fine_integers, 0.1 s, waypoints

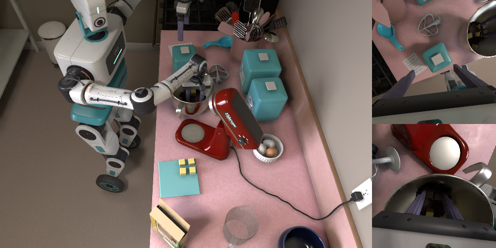R 517 -9 85, 0 0 -100, -95 -32 0, 53. L 390 288 268, 0 0 -100, 0 -100 0, 128. Base. Camera 634 -901 1186, -10 56 -82, 98 22 3
51659,-943,8482,25442,-18361,-32,5295,38976,28766,26803,31412,26,-5,12800,0,0,0

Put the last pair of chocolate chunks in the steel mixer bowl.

51652,-944,8073,25474,-18381,-6,5110,38927,28769,26797,31409,30,-7,12800,-36,-5,1
